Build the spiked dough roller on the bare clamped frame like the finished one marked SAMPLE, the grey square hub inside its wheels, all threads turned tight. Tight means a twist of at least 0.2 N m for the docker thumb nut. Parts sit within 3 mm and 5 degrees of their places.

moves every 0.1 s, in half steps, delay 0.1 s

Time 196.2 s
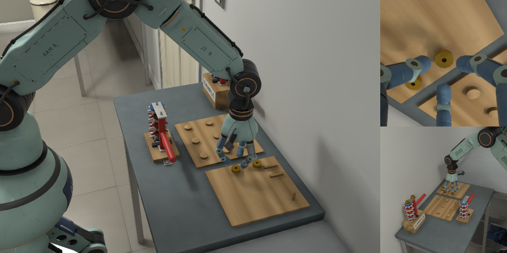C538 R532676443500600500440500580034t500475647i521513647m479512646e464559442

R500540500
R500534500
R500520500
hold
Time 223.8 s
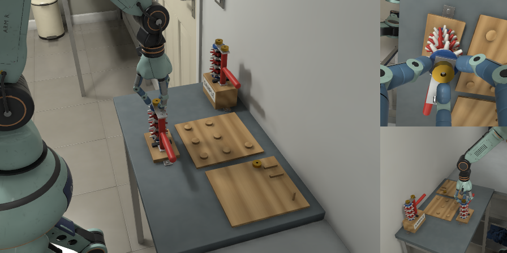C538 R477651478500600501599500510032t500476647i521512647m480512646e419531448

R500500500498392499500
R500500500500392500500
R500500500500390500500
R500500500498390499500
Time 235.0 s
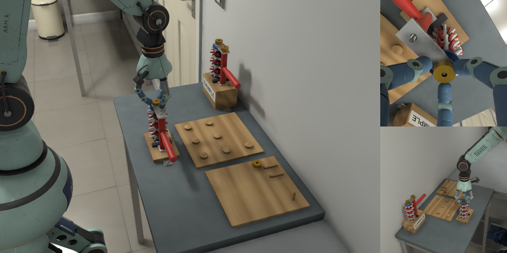C538 R477651478500600500439500579028t500476647i516512646m481513646e419531448

R500500500500460500500
R503500499500454500500
R503502499501460498500t500505500i502499501m503496500
R503502499501480498500
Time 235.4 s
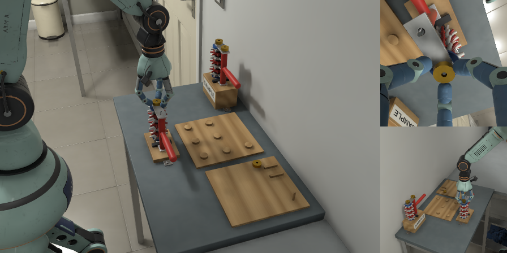C538 R477651478500600500421500561028t500476647i516512646m481513646e419531448

R502500501500494500500t500505500i502498500m504497500
Rt500505500m500499500
R500500500t500505500m499500500
Rt500502499i497498499m503498499
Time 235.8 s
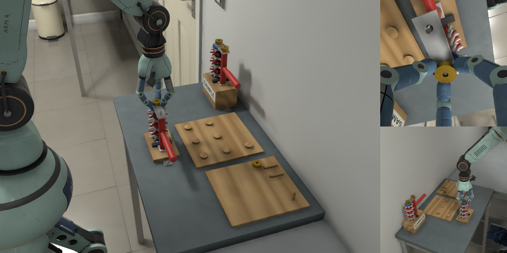C538 R477651478500600500415500553024t500482647i519511647m483510647e419531448

Rt500508496i488493495m513493494
Rt500514492i481489489m520488488
Ri481490490m520489489
Ri482492491m519489489
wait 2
R500498500500516500500
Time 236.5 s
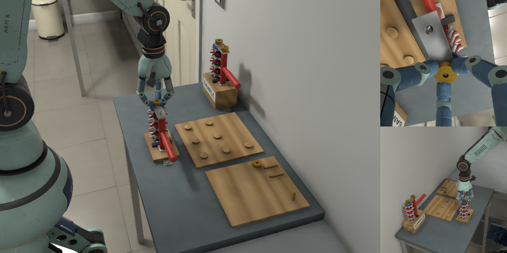C538 R477651478500600500415500553019t500485646i517509646m485509646e419531448

R500498500500532500500
R500498500500538500500
R500498500500536500500t500514493i478494489m519486488
R500498500500536500500t500515492i476495488m519484487
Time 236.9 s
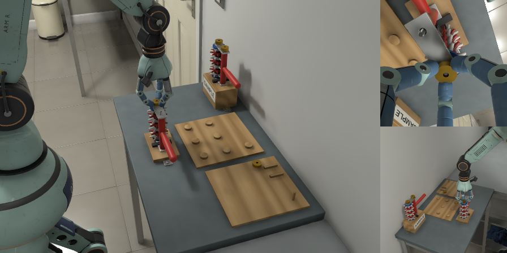C538 R477651478500600500427500568019t500485646i519507646m486511646e419531448

R498498499500538500500i475496488m518483487
R500500500500538500500i474497488m518482487
R500500500500536500500
R500498500500528500500i473499488m517481487
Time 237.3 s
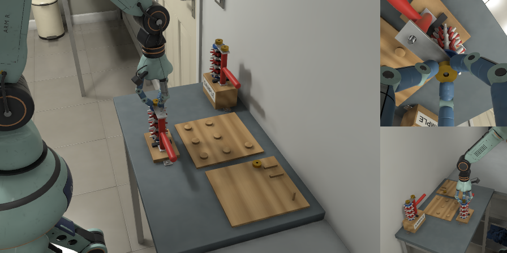C538 R477651478500600500448500585019t500485646i519506646m487512646e419531448

R497500501500518500500m517486488
R497500501500514500500
R497498501502512501500
R499500502502512501500
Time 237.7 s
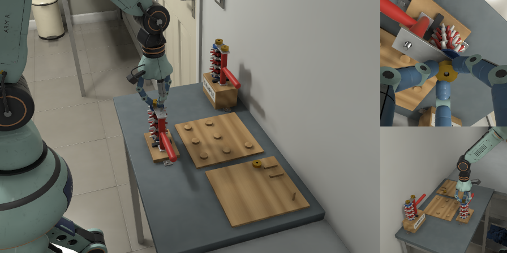C538 R477651478501600500462500592018t500485646i518510646m486507646e419531448

R497500501500514500500
R497498501500514500500i475494487m518489489
R497500501500514500500
R497500501500514500500
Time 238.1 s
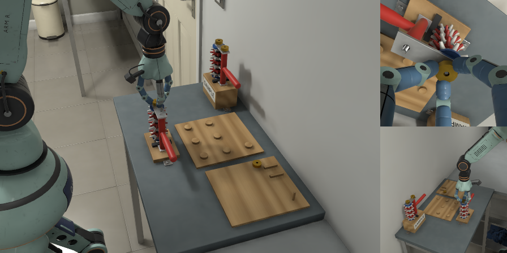C538 R477651478500600500471500596018t500485646i518510646m487508646e419531448

R497498501500514500500
R496500502500512500500
R496500502500512500500
R499498502500514500500i474496486
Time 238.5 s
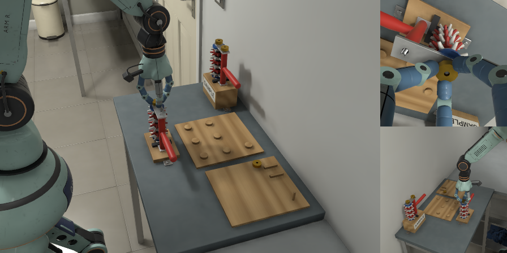C538 R477651478501600500479500598018t500485646i519509646m487508646e419531448

R499500502500514500500
R496500502500514500500t501514492i473496486m516486489
R496498502500514500500
R498498503502514501500
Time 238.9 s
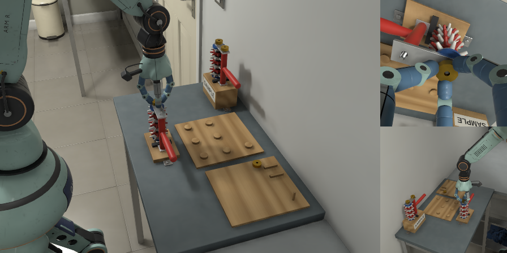C538 R477651478501600500489500599018t500485646i519509646m487508646e419531448

R498500503502516501500
R497500501500524500500
R499500502500496500500
hold
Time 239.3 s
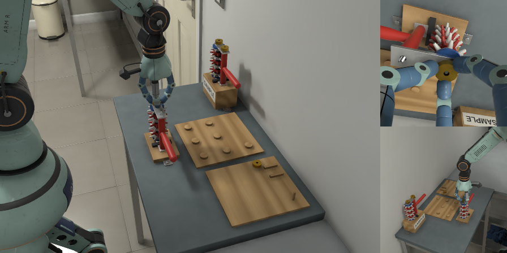C538 R477651478500600500501500600018t500485645i518510646m487508645e419531448

hold
Rt501515492i474494486m517490489
hold
Rt501515492i475492486
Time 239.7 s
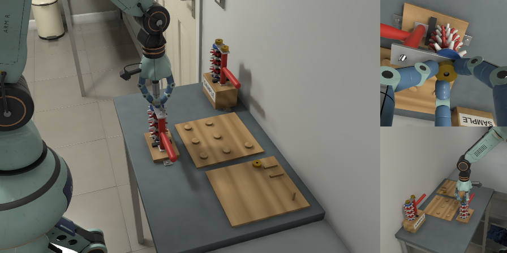C538 R477651478500600500494500600018t500485645i517512646m486506645e419531448

Rt501514493m518491489
Rt501508497i486495494m510495495
Rt500501500i498500500m501499500
Rt500498500i501501500m498501500
Rt500497500i503503500m497502500
Rt500493500i505503500m494504500
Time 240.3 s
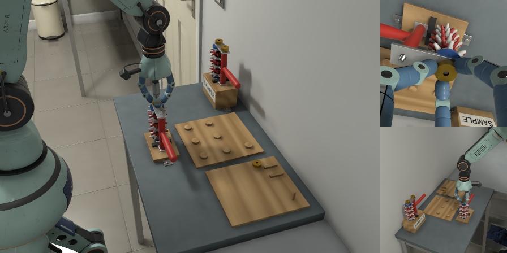C538 R477651478500600500494500600022t500483646i519512647m484507646e419531448

R500500500t500492500i505502500m494504500
Ri502499500
Rt500498500m498502500
R503490499
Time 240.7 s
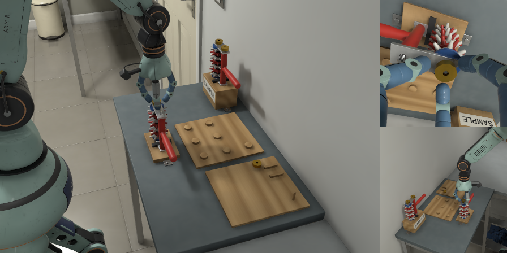C538 R477651478500600500494500600035t500475646i523514646m478511646e419531448

R506466499500498500500i499499500
R522462490500496500500
R553482476500492500500
R577510468500490500500
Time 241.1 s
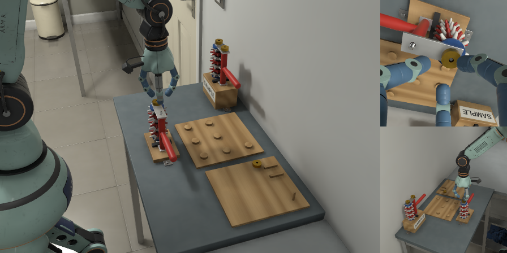C538 R481645477500600501492499600034t500475646i522513646m478512646e417530447

R586530464498490499500
R584540463498490499500
R585542461498488499500
R587544462498488499500
